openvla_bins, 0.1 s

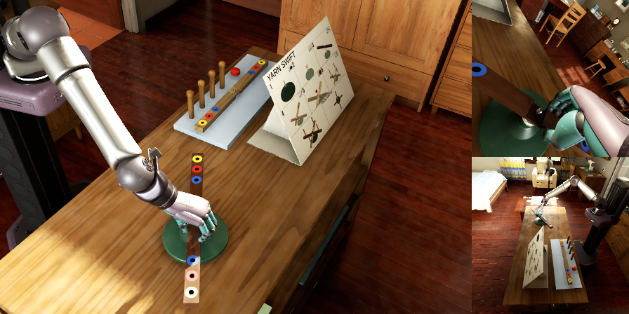R -100 172 1117, -2 72 69, 100 -1 4, 26, tips 14 26 124, 21 67 125, 4 67 126, -13 67 121, -27 63 109. Camera 979, 2 -72 -69

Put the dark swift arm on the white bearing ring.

128 128 128 128 128 128 30 127 115 134 129 135 131 128 132 130 128 130 128 128 128 128
